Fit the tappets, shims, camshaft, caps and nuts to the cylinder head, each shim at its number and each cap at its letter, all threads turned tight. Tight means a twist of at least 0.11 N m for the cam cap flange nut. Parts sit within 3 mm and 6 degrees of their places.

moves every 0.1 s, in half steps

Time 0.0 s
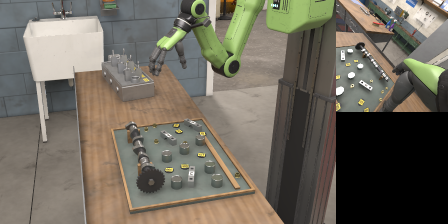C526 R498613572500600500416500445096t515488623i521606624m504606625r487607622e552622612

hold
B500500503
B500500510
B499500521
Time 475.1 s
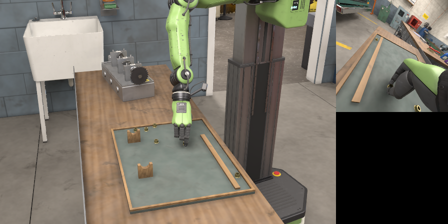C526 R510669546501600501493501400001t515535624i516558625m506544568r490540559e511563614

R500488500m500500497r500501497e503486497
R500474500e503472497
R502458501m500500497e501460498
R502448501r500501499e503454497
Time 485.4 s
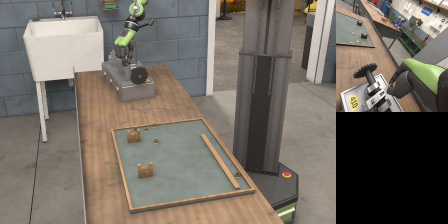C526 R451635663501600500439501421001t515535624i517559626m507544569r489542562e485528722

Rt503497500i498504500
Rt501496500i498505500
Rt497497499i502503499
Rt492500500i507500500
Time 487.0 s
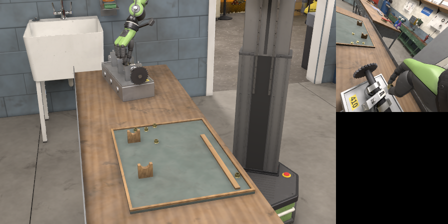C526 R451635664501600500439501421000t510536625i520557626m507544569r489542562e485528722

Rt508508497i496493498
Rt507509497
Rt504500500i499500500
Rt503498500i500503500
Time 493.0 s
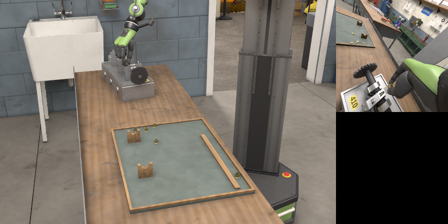C526 R451635663501600500439501421001t513535624i516558625m507544569r489542562e485528722

Ri500492498
Rt503498500i499502500
Rt502496500i499505500
Rt500496500i500504500
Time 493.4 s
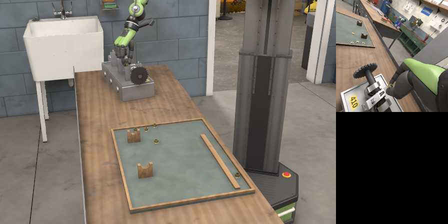C526 R451635664501600500439501421005t516533624i515562626m507544569r489542562e485528722

Rt495498500i504502500
Rt490501500i509499500
Rt488505500i511496500
Rt492506500i508494500
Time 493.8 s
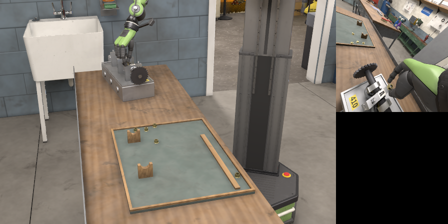C526 R451635664501600500439501421005t507533625i524562626m507544569r489542562e485528722

Rt498507499i502493499
Rt505509499i497491498
Rt507509499i495491498
Rt508506500i496495499
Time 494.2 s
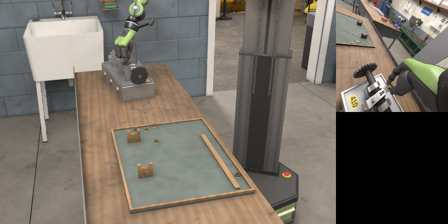C526 R451635664501600500439501421000t506539624i524554625m507544569r489542562e485528722

Rt508505499
Ri497496498
Rt508506498
Rt509506498i497495498
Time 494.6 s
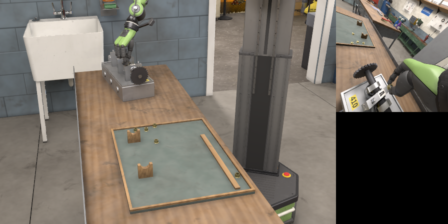C526 R451635664501600500439501421000t508537625i522556626m507544569r489542562e485528722

Rt509507497i496494497
Rt509507497i496494497
Rt508508497
Rt507509497
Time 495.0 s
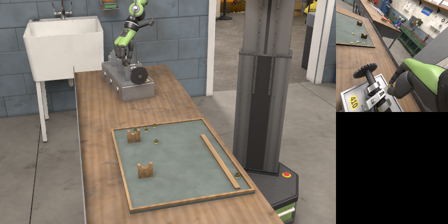C526 R451635663501600500439501421001t514535624i517559626m507544569r489542562e485528722

Rt504500500i499501500
Rt503497500i499504500
Rt502496500i499504500
Rt497497500i502503500
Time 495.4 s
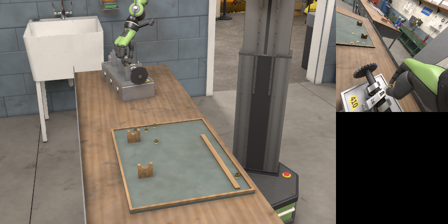C526 R451635664501600500439501421006t517532624i516562626m507544569r489542562e485528722

Rt492499500i507500500
Rt488503500i510497500
Rt489505500i510495500
Rt495507500i504494500
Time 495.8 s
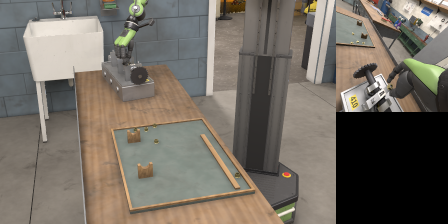C526 R451635664501600500439501421002t504535624i527559626m507544569r489542562e485528722

Rt503509499i499492499
Rt507510499i495490498
Rt509506499i496493498
hold
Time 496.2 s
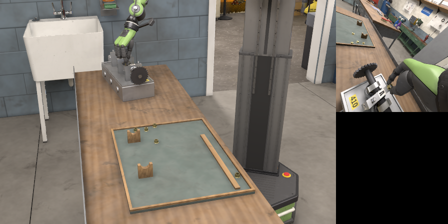C526 R451635664501600500439501421000t506539624i524554626m507544569r489542562e485528722

Ri497496498
Rt508506499
Rt508506498i496495498
Rt509507497i496495497
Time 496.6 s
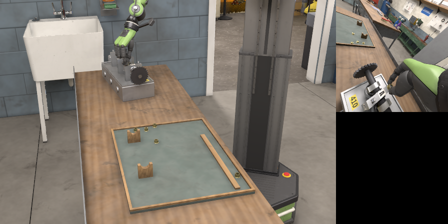C526 R451635664501600500439501421000t508537625i522556626m507544569r489542562e485528722

Rt509507497i496494497
Ri497493497
Rt507509498
Rt504500500i499500500
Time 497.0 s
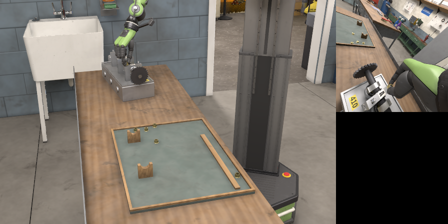C526 R451635664501600500439501421001t513535624i516559626m507544569r489542562e485528722

Rt503498500i499503500
Rt503496500i499505500
Rt500497500i501503500
Rt494498500i505501500
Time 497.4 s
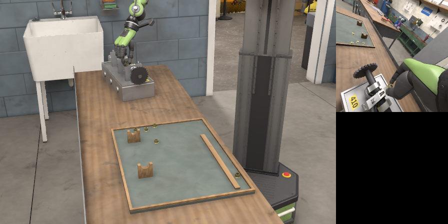C526 R451635664501600500439501421007t516532625i516563626m507544569r489542562e485528722

Rt489502500i509498500
Rt488505500i510495500
Rt493507499i507494499
Rt500508499i501493499
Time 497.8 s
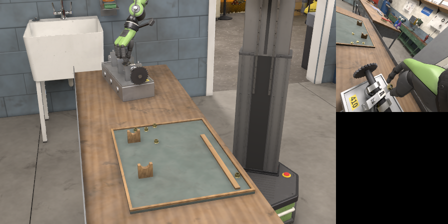C526 R451635664501600500439501421000t504537624i527558625m507544569r489542562e485528722

Rt506509499i497491498
Rt507509499i495491498
Rt508506499i497495499
Ri497496499
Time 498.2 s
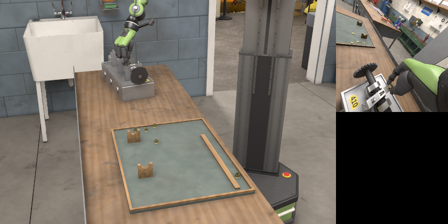C526 R451635664501600500439501421000t506539624i524554626m507544569r489542562e485528722

Rt508505499i497496498
Rt508506498i496496498
Rt509506498
Rt509507497i496494497
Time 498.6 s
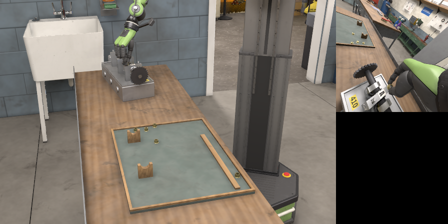C526 R451635664501600500439501421000t510536625i520557626m507544569r489542562e485528722

Rt509508497i497493497
Ri497493497
hold
Rt504499500i499502500
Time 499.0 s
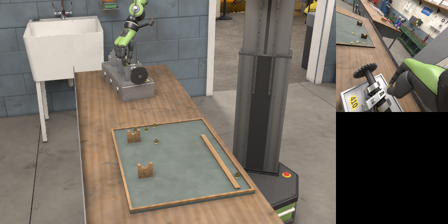C526 R451635664501600500439501421001t514535624i516559626m507544569r489542562e485528722

Rt503496500i500504500
Rt501496500i499504500
Rt496497500i503503500
Rt491501500i508500500
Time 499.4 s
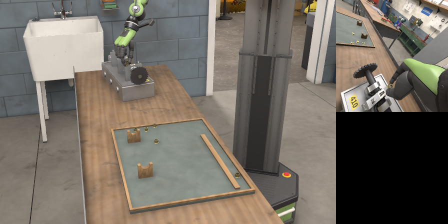C526 R451635664501600500439501421007t516532624i516563626m507544569r489542562e485528722

Rt488504500i511496500
Rt491506500i509494500
Rt497507499i503493499
Rt504509499i498492498
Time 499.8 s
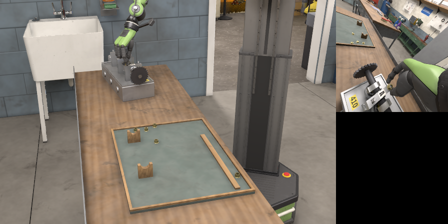C526 R451635664501600500439501421000t505537624i527556625m507544569r489542562e485528722

Rt507509499i495491498
Rt508506500i496494499
Ri497496499
Rt508505499i497496498
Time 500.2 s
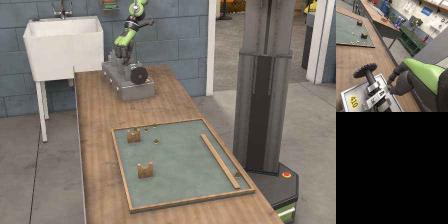C526 R451635664501600500439501421000t507538625i523555626m507544569r489542562e485528722

Rt508506498i497496498
Rt509507498i497495498
Rt509507497i497495497
Ri496494497
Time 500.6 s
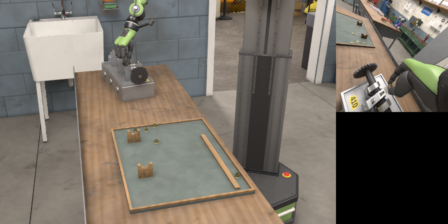C526 R451635664501600500439501421000t510536625i520557626m507544569r489542562e485528722

Rt508508497
Rt507509497i498492498
Rt504500499i499501500
Rt503497500i499503500
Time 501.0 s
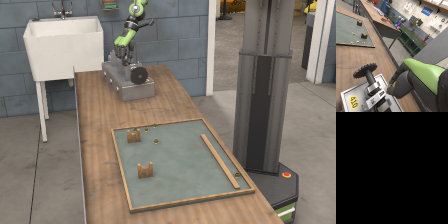C526 R451635664501600500439501421002t515535624i516560626m507544569r489542562e485528722

R502500501t502496500i499504500
Rt498497500i501503500
Rt493499500i506501500
Rt489503500i510498500
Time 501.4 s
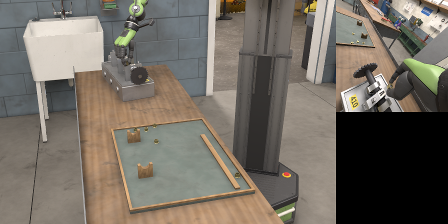C526 R451635664501600500439501421007t512532624i519563626m507544569r489542562e485528722

Rt489505500i511495500
Rt494507500i506494500
Rt501508499i500492499
Rt506509499i495491498
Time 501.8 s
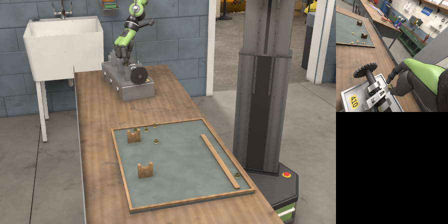C526 R451635664501600500439501421000t505538624i527557626m507544569r489542562e485528722

Rt507509499i495491498
Rt508505499i497495498
Ri497496498
Rt509505499i497496498
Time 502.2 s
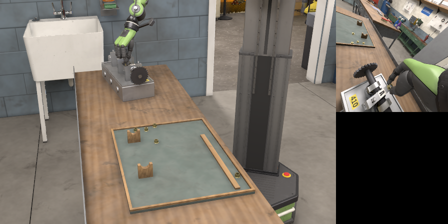C526 R451635664501600500439501421000t507538624i524555626m507544569r489542562e485528722

Rt508506498i496495498
Rt508506498i496494498
Rt509507497i496494497
Ri497493497
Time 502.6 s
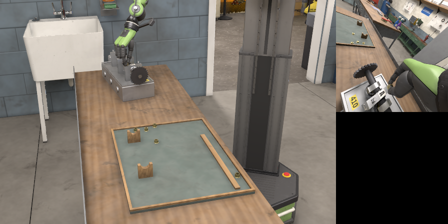C526 R451635664501600500439501421000t512536624i518558626m507544569r489542562e485528722

Rt508508497
hold
Rt503498500i499502500
Rt502495500i499504500
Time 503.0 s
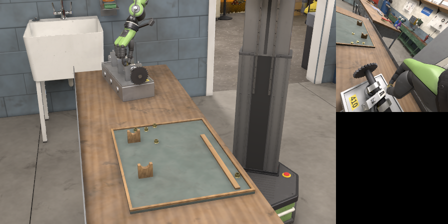C526 R451635664501600500439501421003t516535624i516560626m507544569r489542562e485528722

Rt500496500
Rt495498500i504502500
Rt490501500i509499500
Rt488505500i511496500
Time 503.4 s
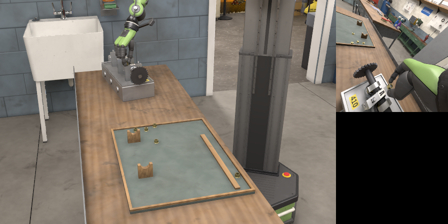C526 R451635664501600500439501421007t512532624i520563626m507544569r489542562e485528722

Rt492506500i508494500
Rt498507500i502493499
Rt505509499i497491498
Rt507509498i495491497
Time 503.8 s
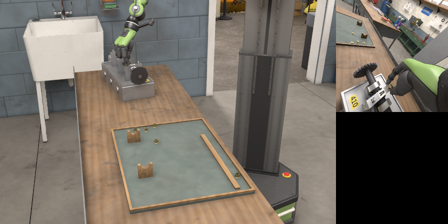C526 R451635664501600500439501421000t506539624i525554625m507544569r489542562e485528722

Rt508506499i496495498
hold
Rt508505499i497496498
Rt508505498i496495498
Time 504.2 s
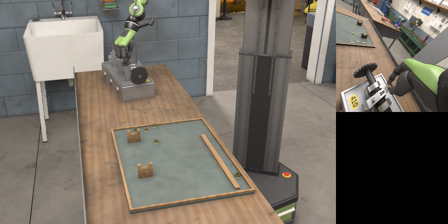C526 R451635664501600500439501421000t508538624i523556625m507544569r489542562e485528722

Rt509506498
Ri496494498
Rt508508498i496493498
Rt508508497
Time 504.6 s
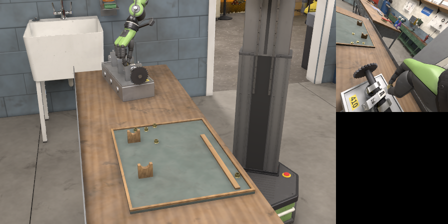C526 R451635664501600500439501421000t512536625i517559626m507544569r489542562e485528722

Rt507509497
Rt503499499i499500499
Rt502496500i500503500
Rt501495500i500504500
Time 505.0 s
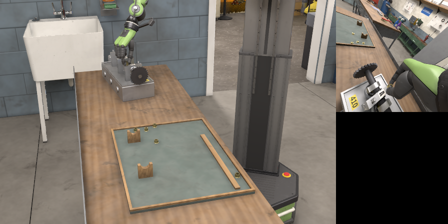C526 R451635664501600500439501421003t516534624i515561626m507544569r489542562e485528722

Rt497497500i502503500
Rt492500500i507500500
Rt488504500i510497500
Rt489506500i510495500
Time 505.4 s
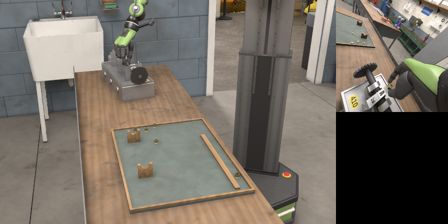C526 R451635664501600500439501421005t507533625i524561626m507544569r489542562e485528722

Rt496507500i505494499
Rt503508499i499492498
Rt507509499i495491498
Rt508506499
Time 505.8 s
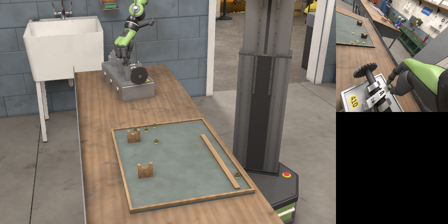C526 R451635664501600500439501421000t506539624i525555625m507544569r489542562e485528722

hold
Rt507505499i497495498
Rt508505499
Rt508506498i496495497
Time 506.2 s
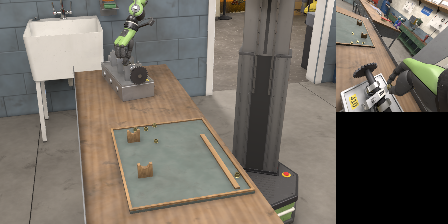C526 R451635664501600500439501421000t508538625i522556626m507544569r489542562e485528722

Rt509506497i496495497
Rt509507497i496494497
Rt509508497
hold
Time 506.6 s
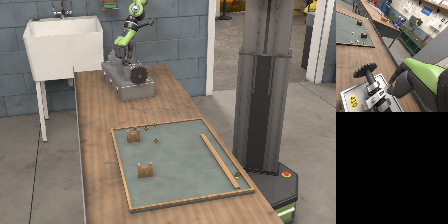C526 R451635664501600500439501421001t513536624i517559626m507544569r489542562e485528722

Rt504500500i498500500
Rt503497500i498503500
Rt502495500i498504500
Rt500496500i501503500
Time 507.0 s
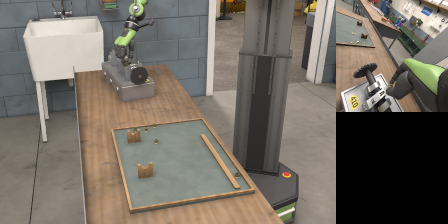C526 R451635664501600500439501421005t516533624i515562626m507544569r489542562e485528722

Rt494498500i505501500
Rt490503500i510498500
Rt488506500i511495500
Rt493507500i507494500
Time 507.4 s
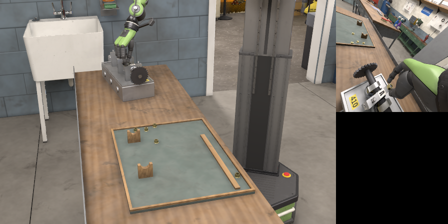C526 R451635664501600500439501421003t505535625i526560626m507544569r489542562e485528722

Rt500507499i501493499
Rt505509499i496491498
Rt507509498i495491497
Rt507506499i496495498
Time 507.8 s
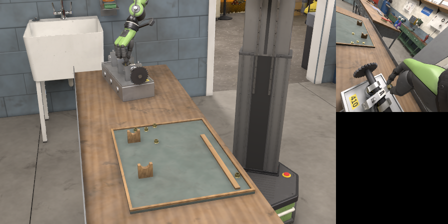C526 R451635664501600500439501421000t506539624i524554625m507544569r489542562e485528722

Rt508505499
Ri497496498
Rt509506498i497495498
Rt509506498i496495498
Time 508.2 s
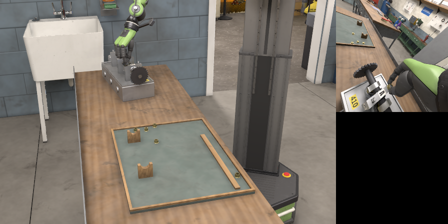C526 R451635664501600500439501421000t509537624i522557626m507544569r489542562e485528722

Ri496494498
Rt508508497i496493497
Rt507508497
hold
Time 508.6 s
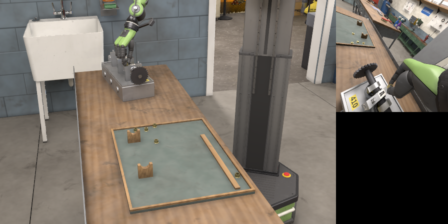C526 R451635664501600500439501421001t514536624i516559626m507544569r489542562e485528722

Rt503499500i499501500
Rt502496500i499504500
Rt501496500
Rt496497500i503502500
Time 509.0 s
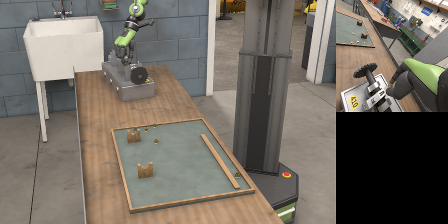C526 R451635664501600500439501421005t516533624i515562626m507544569r489542562e485528722

Rt491500500i508499500
Rt488504500i511496500
Rt491506500i509495500
Rt497507499i504494499
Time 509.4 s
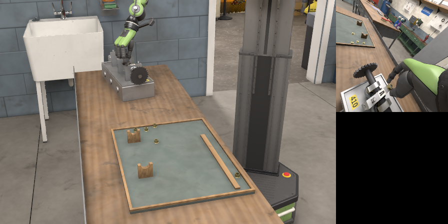C526 R451635664501600500439501421001t504536624i527559626m507544569r489542562e485528722

Rt504508499i498492498
Rt507509499i495491498
Rt508506500i496494499
hold
